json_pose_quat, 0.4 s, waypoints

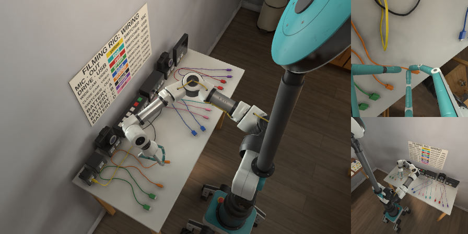R 458 47 54, -33 -15 -93, -85 -39 37, 15, tips 0 -29 167, 6 1 199, -7 1 199. Base. Camera 146 500 1367, 25 -47 -85, -88 -47 0
{"arm": {"position": [0.458, 0.047, 0.054], "rotation": [0.158, 0.827, -0.531, -0.101], "gripper": 0.015, "thumb": [0.000, -0.029, 0.167], "index": [0.006, 0.001, 0.199], "middle": [-0.007, 0.001, 0.199]}, "base": [0.000, 0.000, 0.000]}

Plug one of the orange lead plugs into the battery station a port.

{"arm": {"position": [0.488, -0.089, 0.071], "rotation": [0.180, 0.919, -0.343, -0.067], "gripper": 0.029, "index": [-0.017, -0.002, 0.190], "middle": [0.016, -0.003, 0.190]}}
